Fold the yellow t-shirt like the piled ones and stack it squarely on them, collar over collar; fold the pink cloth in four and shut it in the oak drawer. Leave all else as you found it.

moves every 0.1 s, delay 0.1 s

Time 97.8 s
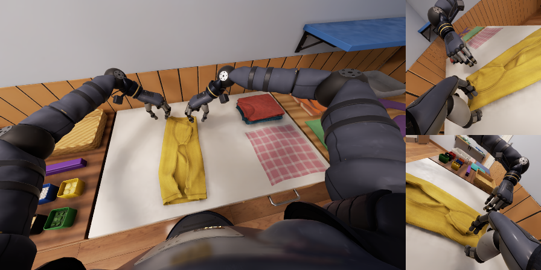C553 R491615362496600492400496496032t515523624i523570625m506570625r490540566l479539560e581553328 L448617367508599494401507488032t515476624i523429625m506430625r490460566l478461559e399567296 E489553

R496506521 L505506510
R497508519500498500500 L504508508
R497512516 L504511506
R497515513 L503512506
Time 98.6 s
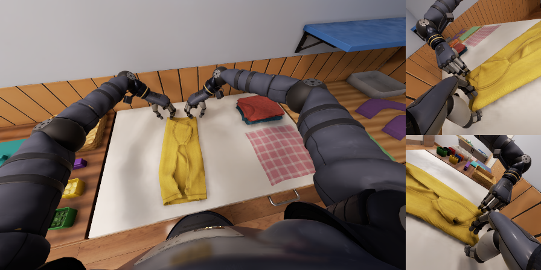C553 R489624375496599490400495492032t515523624i523570625m506570625r490540566l479539560e569562331 L452624373508599493401507492032t515476624i523429625m506430625r490460566l478461559e410569301 E489553

L500500500
hold
hold
R500502499 L501502500500501500500
R499504498 L501504499
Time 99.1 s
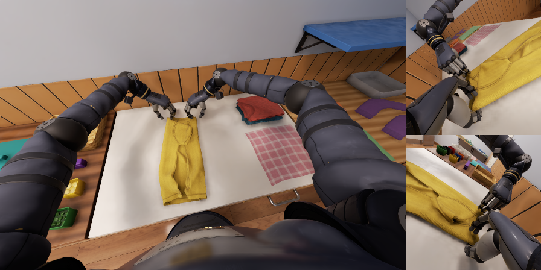C553 R489624375496599491400495492032t515523624i523570625m506570625r490540566l479539560e569562331 L451624373508599493401507492032t515476624i523429625m506430625r490460566l478461559e411570302 E489553

R499506497 L502505499
R499507497 L501506499501500500500
R499507496 L502507498
R498507496 L501508498
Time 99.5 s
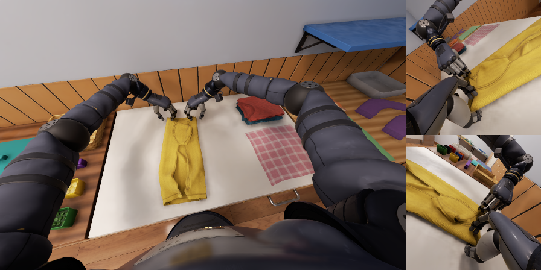C553 R488627374496599491400495492032t515523624i523570625m506570625r490540566l479539560e569563331 L452627373508600494401507493032t515476624i523429625m506430625r490460566l478461559e411571301 E489553

R499506497 L501506499
R499505497 L501505499
hold
hold
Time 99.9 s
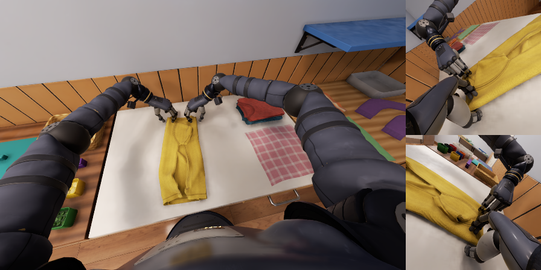C553 R488630373496599491400495492032t515523624i523570625m506570625r490540566l479539560e569564330 L453630372508600494401507493032t515476624i523429625m506430625r490460566l478461559e411572301 E489553

L500500500
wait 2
R500501500
R500502500 L500501500
R500503500 L500502500
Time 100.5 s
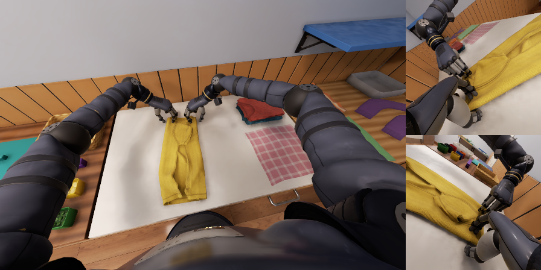C553 R488630373496599491400495492032t515523624i523570625m506570625r490540566l479539560e569564330 L453630372508600494401507493032t515476624i523429625m506430625r490460566l478461559e411572301 E489553

R500503500
hold
L500502500
R500503499
Ri501501500
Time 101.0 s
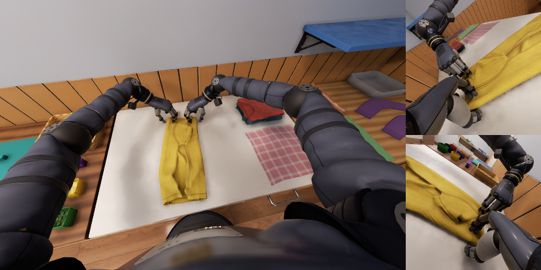C553 R487630373495599491400495492032t515523624i523570625m507570625r490540566l479539560e569565331 L453630372508600494401507493032t515476624i523430625m506430625r490460566l478461559e411573301 E489553

hold
R501503500i501500500 L500502500t500499500i500502500m500502500
Rt501506499i500497500m500498500r500500499l500500499 Lt500495500
R502503500t501512498i499494499m500495499r500500497l500500497 Lt501489498i500505499m500505499r500500497l501500497
Rt502518495i499491498m499492497l501500497 L499502500t501483495i499508498m500508497
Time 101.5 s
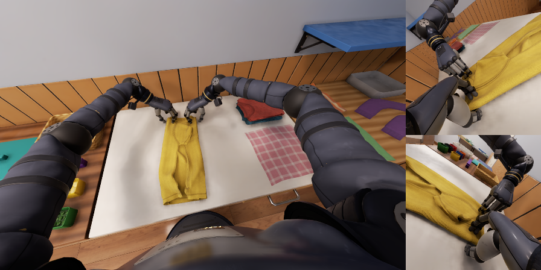C553 R488630373495599491400495492024t515528624i524567625m506568624r490540565l479539559e569565331 L453630372508600494401507493025t515472624i523432625m506432625r490460565l479461559e412573301 E489553

R502503500t501514496i499492498m499493498r500500497 L498502500t501481494i499510498m500510497r500500497
Rt499494502i500502501m500503502r500500502l500500502 Lt501487496r500500497l501500498
R502502500t499497502i500500501m500501501r500501502l500500502 L498501500i500506499m500505499l501499498
R503503500t500505499i499495499m500497500r500501499l500501499 L498502500t501494499i500506499m499505500r500500497l500500498
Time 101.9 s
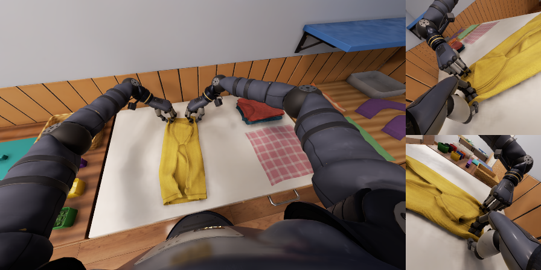C553 R488630373495599491400495492016t515534623i523565625m506564624r490540565l479539558e570565330 L452630372508600494401507493003t516457620i523439624m506440622r490460561l479460555e411573301 E489553

Rt502517494i499490497m500492497r500500497 L498502500t501493498m499505499r500500497l500500498
R502504500m500492498r500500497 L498502500t501492497i499507498m500506498l500500498
Rt501509497i499493498m500494498r500500497l500500498 L498503500t501491497i499507498m500507498r500499497l500499498
R503503500m500495499l500500498 L498503500l500499498
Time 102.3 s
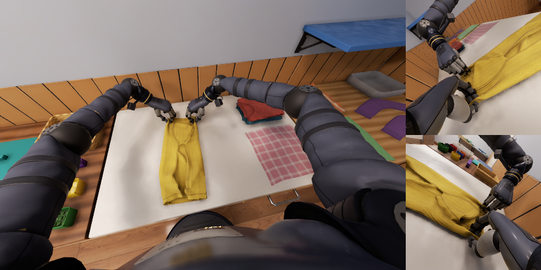C553 R488631373495599491400495492002t516543620i523560624m506560623r490540562l479540556e570565330 L452631372508599494401508493002t516457621i523440624m506441623r490460558l479460553e411573301 E489553

R503504500i499493498r500500497l500501498 Lt501490497i499507498
R503504501t501509497i499492498m500494499r500501497l501501498 L497503500i499508498m500507498r499499499l500499499
R503504501i499491498m500494498l500501498 L497504500t501489496
R504505501m499493498r500501498l500501498 Li499509498m499508497r499499499
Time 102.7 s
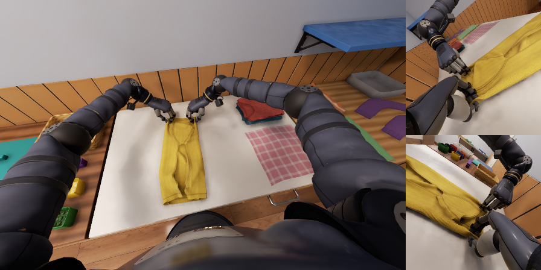C553 R489630373495599491400494492001t516543621i523560624m506559624r490541558l479541553e570565330 L452630372508599494401508493002t516457621i523441624m507441624r490458556l478459551e411573301 E489553

Rt501510496i499490497l500501498 L498504500t501488495m499509497r500498499
Rt501511496m499493498r499501498
R503505501m500493497 Li498509497
Rm500492497r500501499 Lt501487495
Lm499509497
Rr500501500
Rt501512495 L498504501i499510497
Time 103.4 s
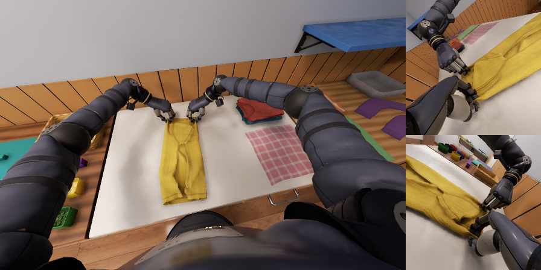C553 R489630373495599491400494492001t516543622i523560625m506559624r490543556l478542551e570565331 L451630372508599494401508493001t516458622i523442625m505442625r490457556l478459551e411573301 E489553

Lm500509496
Lt501486494
R503504500500501499500 L498504500500500501500
R503501499502501499500 L498500499502500502500
R502498499504501499500i499490497 L499495498504500503500
R501494497506500499500 L499491497505500502500
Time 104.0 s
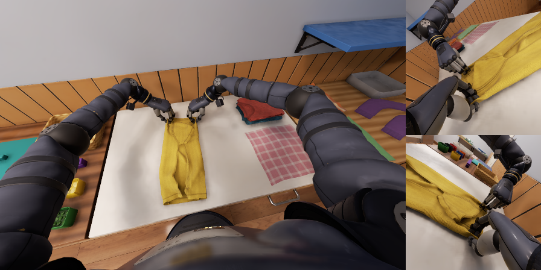C553 R489630373495600493400495493001t516543622i523560625m506559624r490543556l478542551e572564330 L451630372507600496400506493001t516458622i524442625m506442624r490457556l478459551e407573299 E489553

R501490496507500500500 L500489495506500501500m500509496
R501489495508500500500i498490497m500491497 L501489494508500501500
R501490495508500500500 L501489494509500501500
R501490494509500500500t501513495 L501490493509500501500t501485494
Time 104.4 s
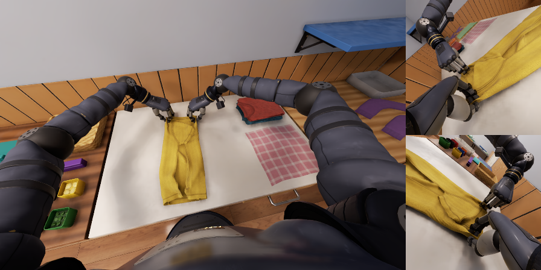C553 R490626371496600504400496493001t516543622i524559625m506559625r490543556l478542551e578560329 L451625370504600506400505494001t517458622i524442625m507442624r490457556l478459551e399572295 E489553

R500490493510500500500t501514494i498490496m499491496 L501490493509500500500
R501490492511500500500 L501491492510500500500i498510496
R501490492511500500500i498489496 L500491492510500500500m499510496
R501491492511500500500e510483497 L500491491511500501500
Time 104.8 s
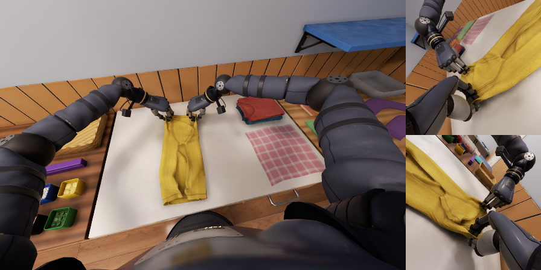C553 R490622369496598519400497492001t516542622i523559625m506558625r490543556l478542551e583555327 L452621368503598520400505494001t517458622i524442625m507442625r490457556l478459551e390571289 E489553

R501491491511500500500e507479497 L501491491511500501500
R501490490511500500500e508481496 L501491490512500500500e482495485
R501489489512500500500 L501490490512500500500e483494484
R501488489512500500500 L501488489512500501500
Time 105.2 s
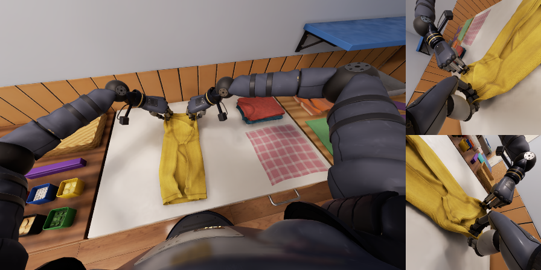C553 R490617366495594535400498492001t516542622i523558625m506558625r490543556l478542551e587546325 L452617364502593537400504495001t517458622i523442625m507443625r490457556l478459551e383569282 E489553

R501489488512500500500 L501489488512500501500
R501488488512500500500 L501488488512499501500
R501487488513500500500 L501488487512499501500
R501487488513500500500 L501487486512500501500
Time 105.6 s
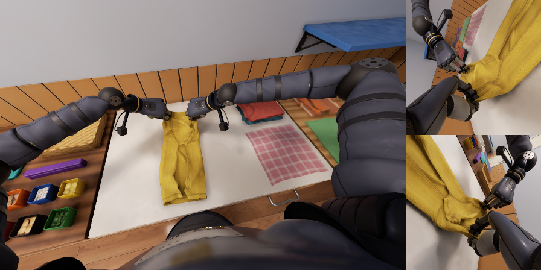C553 R491612361495586551400499491001t516542622i523558625m506558625r490543556l478542551e591546323 L453612360500585553400504495001t517458622i523442625m507443625r490457556l478459551e377568275 E489553

R501487487512500500500 L501487486512500501500
R501487487512500500500 L502487486511500501500
R501487487512500500500 L502487486511500501500
R501487486512500500500 L502488486511499501500
